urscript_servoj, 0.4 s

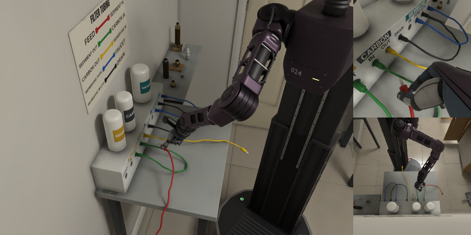R joints 71 -17 134 98 -39 -22 42, 367 -362 925, 57 -16 -81, -74 -54 -41, 0, tips 25 32 104, 13 50 107, 5 38 52, -8 36 47, -18 35 42. Torso joints 898. Base. Camera 984 239 1851, -56 -49 -67, -66 75 0
servoj([1.2431, -0.3021, 2.3468, 1.7186, -0.6836, -0.3851, 0.7272])
rq_move(255)
set_thumb([0.025, 0.032, 0.104])
set_index([0.013, 0.050, 0.107])
set_middle([0.005, 0.038, 0.052])
set_ring([-0.008, 0.036, 0.047])
set_little([-0.018, 0.035, 0.042])
set_torso([0.898])
set_base([0.000, 0.000, 0.0000])

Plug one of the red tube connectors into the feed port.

servoj([1.2348, -0.2761, 2.4285, 1.8863, -0.3650, -0.5168, 0.5187])
set_thumb([0.020, 0.044, 0.100])
set_index([0.016, 0.033, 0.101])
set_ring([-0.009, 0.036, 0.047])
set_little([-0.018, 0.035, 0.043])
set_torso([0.897])
set_base([0.000, 0.000, -0.0002])
